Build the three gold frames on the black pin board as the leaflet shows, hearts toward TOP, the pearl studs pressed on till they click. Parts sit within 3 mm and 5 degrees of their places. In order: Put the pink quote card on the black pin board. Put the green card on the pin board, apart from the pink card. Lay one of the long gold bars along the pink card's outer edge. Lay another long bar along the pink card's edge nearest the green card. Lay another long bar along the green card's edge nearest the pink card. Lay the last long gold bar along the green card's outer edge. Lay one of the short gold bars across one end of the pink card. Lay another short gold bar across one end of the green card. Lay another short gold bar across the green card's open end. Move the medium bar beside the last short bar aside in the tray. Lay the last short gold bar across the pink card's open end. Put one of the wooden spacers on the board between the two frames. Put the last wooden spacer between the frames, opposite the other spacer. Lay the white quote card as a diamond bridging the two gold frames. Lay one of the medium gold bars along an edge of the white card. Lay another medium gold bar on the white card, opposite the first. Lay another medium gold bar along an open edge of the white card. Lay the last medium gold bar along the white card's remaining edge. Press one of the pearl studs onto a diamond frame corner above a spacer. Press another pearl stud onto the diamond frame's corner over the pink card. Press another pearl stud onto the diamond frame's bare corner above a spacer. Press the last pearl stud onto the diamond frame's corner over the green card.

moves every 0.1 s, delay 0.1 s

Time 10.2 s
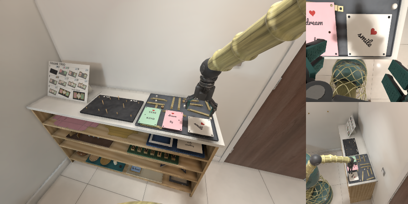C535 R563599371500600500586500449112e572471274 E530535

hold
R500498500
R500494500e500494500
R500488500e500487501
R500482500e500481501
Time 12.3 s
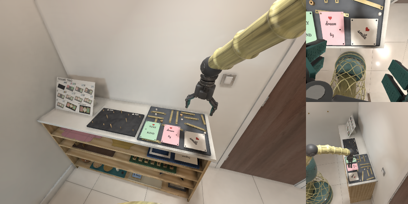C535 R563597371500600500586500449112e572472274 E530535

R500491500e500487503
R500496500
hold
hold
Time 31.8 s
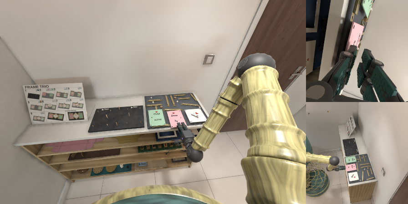C540 R551667381489520597498402520014e602549359 E491540

R500513497
R500513500
R500508500
hold
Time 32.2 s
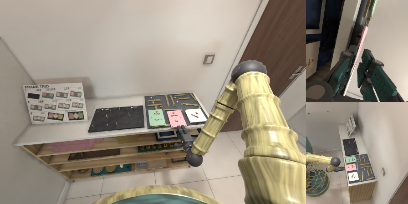C540 R552673378489518598498402518014e600557362 E491540

hold
R499500503
R499501507
R498501509
R498500508e502498499
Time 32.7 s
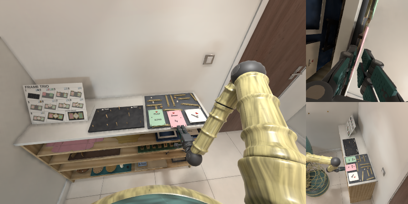C540 R551673379489518598498402518014e600557362 E491540

R499500507
R500500506500500500486
R499497504502500500500
R499494501504500500500
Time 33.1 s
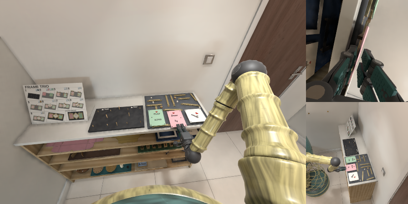C540 R551673383489518598498402518007e600556362 E491540

R500493499505500500500
R500494499504500501500
hold
R499498500501500500500
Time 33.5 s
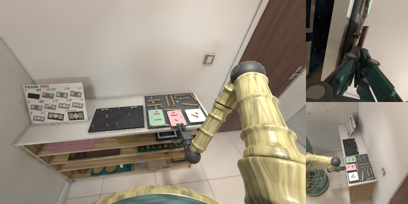C540 R551671383489511599499401511002e600558362 E491540

R499499500
hold
hold
R500494500
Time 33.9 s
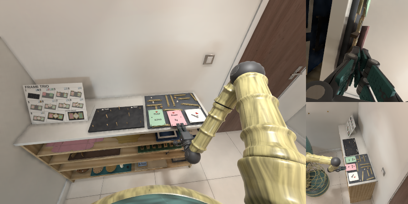C540 R551670383489510599499401510002e600558362 E491540

R500486500
R499476499e507478493
R496470499e507472492
R488474500e500478495
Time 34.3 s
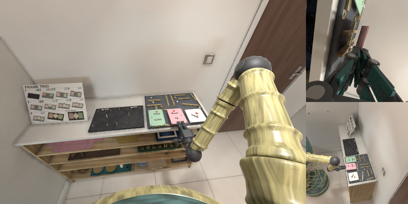C540 R551663383489511599499401511002e601552360 E491540

R478481500
R466490501
R456497500e470508513
R449501500e466513515
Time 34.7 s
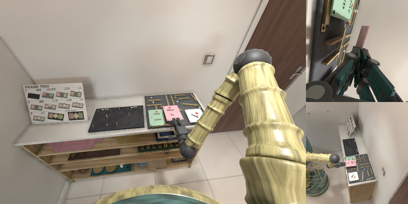C540 R542656383489510599499401510002e597546361 E491540

R447501500e464513514
R446501500e463515512
R446501500e462513511
R447501499e461511510
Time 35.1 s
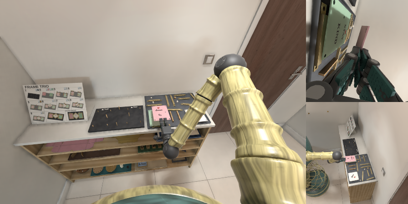C540 R516657384489510599499401510002e581552367 E491540

R446500499e461512508
R446501499e461513506
R446501500e460513504
R447500500e462510503
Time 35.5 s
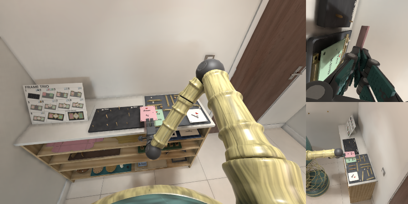C540 R493657384489510599499401510002e564558370 E491540

R448500500e462511501
R447501500e461510500
R447501500e463510499
R447501499e464511498
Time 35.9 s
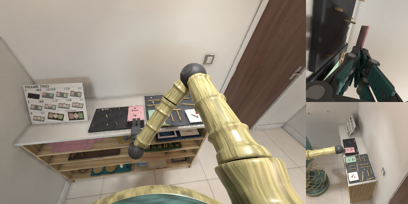C540 R469658384489510599499400510002e546563371 E491540

R448501499e462509496
R447501500e463509495
R447501500e465511494
R447501500e463509492
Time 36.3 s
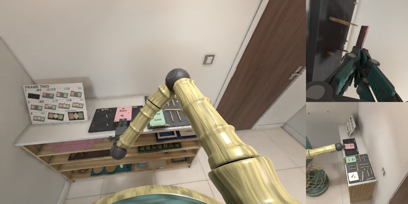C540 R446658385489510599499400510002e530569369 E491540

R448501499e464508491
R448501499e466511490
R448501500e464510488
R450500500e467510488
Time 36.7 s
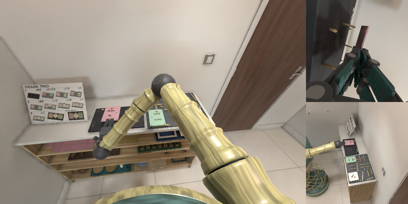C540 R423658385489510599499400510002e513573365 E491540

R454500500e469508488
R466505500
R480506500
R491509500
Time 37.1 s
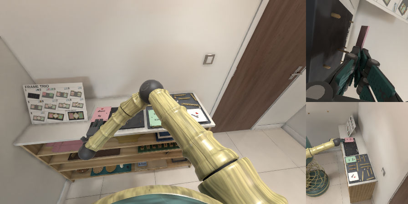C540 R405660385489510599499400510002e500578360 E491540

R497509500
R500505500
hold
R501500500499500500500
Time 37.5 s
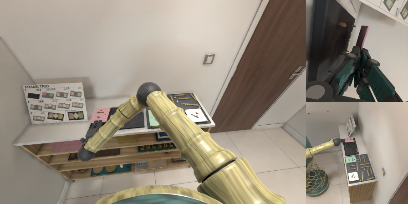C540 R404663385489510599498400510002e497580358 E491540

hold
hold
R500500501
R500500502501500500500e503502501
R501500503
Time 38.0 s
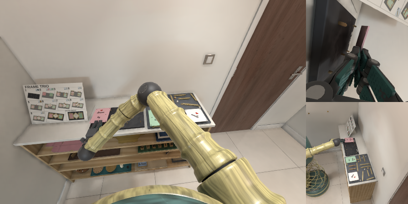C540 R404663385489511599498401511002e497580358 E491540

R501501503
R500503501
R500504500
R500506500
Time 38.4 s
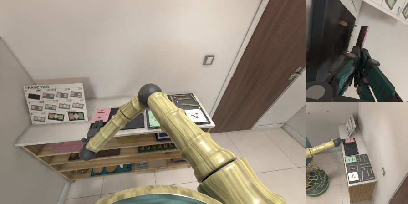C540 R404665386489510599498401510002e498582359 E491540

R500508500
R500510500
R500511500
R500510500
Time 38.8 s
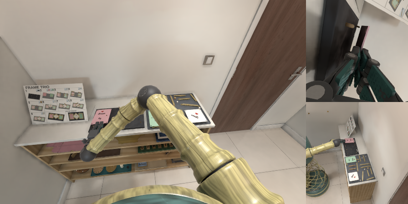C540 R404668386489510599498400510002e497585358 E491540

R500508500
R500505500
hold
hold
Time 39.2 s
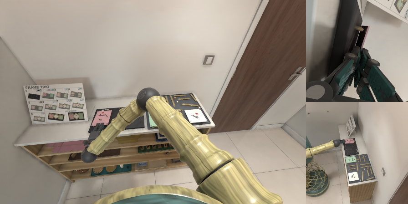C540 R404672386489510599498400510002e496587357 E491540

hold
R500498500500500500510
R500497500500500500507
R500497499498500500500
R501499497496500499500
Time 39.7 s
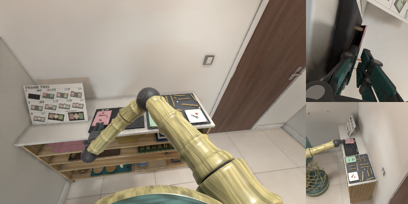C540 R404671386489510599498401510015e496587357 E491540

R501500496494500499500
R501501493493500499500
R501500490495500499500
R501498488
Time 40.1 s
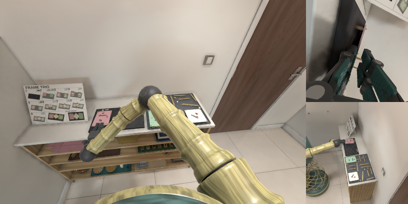C540 R404671384489519598497402518013e498585359 E491540

R501494489499500500500
R500489493e504496502
R501479497
R504471500
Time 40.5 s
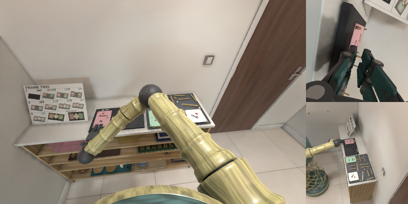C540 R405669380489521597497402521013e499583359 E491540

R510473502
R519481504
R531490507499500500500e528487511
R542495510e538490514
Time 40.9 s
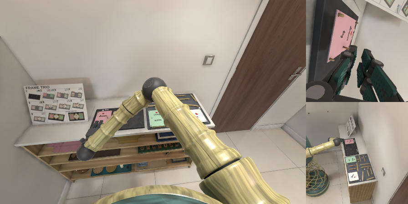C540 R409659380489521597497402521013e504574362 E491540

R548499511499500500500e539489513
R550499512e541487512
R551502511499500499500e541489510
R552502511498501499500e544489509
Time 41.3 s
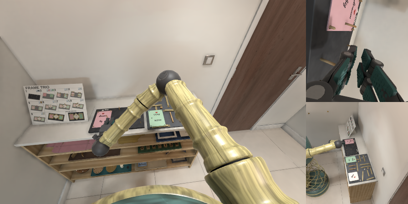C540 R426657384488523597497403522013e521569367 E491540

R552500512e543487507
R552500512499501500500e544489505
R551500511e546488504
R552500512499500500500e547487502
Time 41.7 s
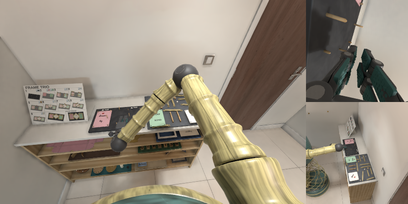C540 R452657390489525596496403525013e540563370 E491540

R552500512e547487500
R551501511498501500500e546487498
R551501511e546487496
R551500511e546487494
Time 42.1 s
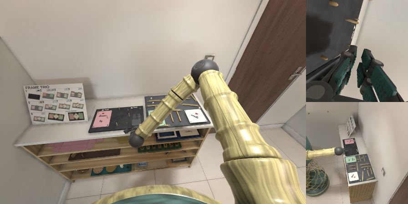C540 R475658394489527596497404527013e561558370 E491540

R552500511499500499500e546488491
R551500511e546487490
R544502510499500500500e540491490
R536506508e532495492
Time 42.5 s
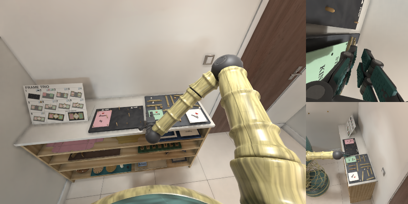C540 R497658399489528595496404528013e581552367 E491540

R524512505499501500500e519504496
R512516503e507511500
R504517501
R501514500
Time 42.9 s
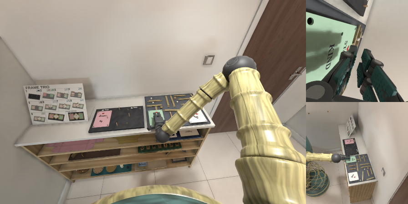C540 R509663401489530595496404529013e590554365 E491540

R499508499
hold
hold
hold
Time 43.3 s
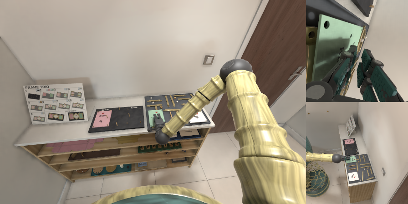C540 R509666401489530595496404529013e589557365 E491540

R499504501
R499509501
R500509501
R500506500
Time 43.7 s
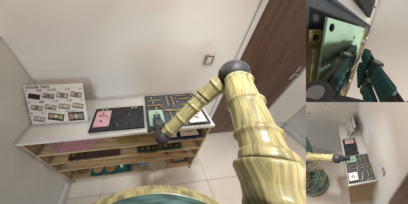C540 R509669402489530595496404529013e588558366 E491540

R501503495e503505500
R502502491
R502502488
R501501486
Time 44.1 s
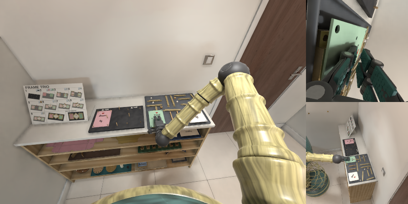C540 R509670400489529595496404529012e589560366 E491540

R501501487
R501500489
R501497493
R500494496e504496499
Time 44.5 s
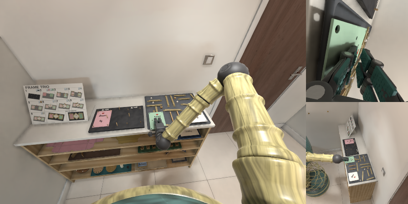C540 R510670395489529595497404529012e588560366 E491540

R501493493501500500500e504499499
R502496485502500500500e501502501
R504499474504500500500e498512502
R506500466506500501500e494519503
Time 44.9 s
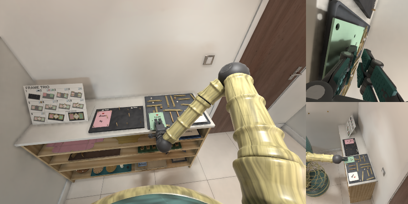C540 R511668390489528596496404527013e589561366 E491540

R506501464507500501500e492523504
R505501468506500500500e490521504
R503507477504500500500e490522503
R501512489503500500500
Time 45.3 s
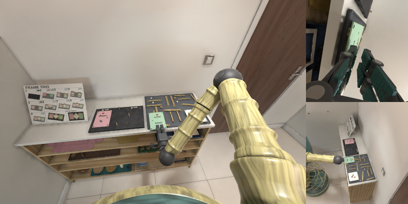C540 R513668375489520597497402519013e586568368 E491540

R500514497
R499513500
R499508499
R500502499
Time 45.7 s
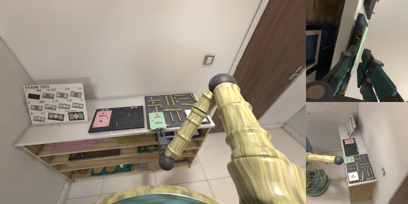C540 R513674374489518598497402518013e583575368 E491540

hold
hold
R499500504
R499501507
R499501509
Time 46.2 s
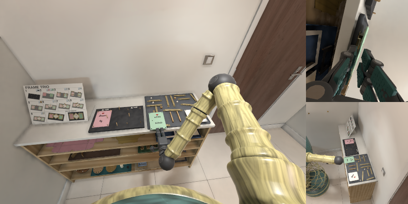C540 R513674375489518598497402517013e583575369 E491540

R499500509
R499500508e504500500
R499500506500500501487
R499497504502500501500
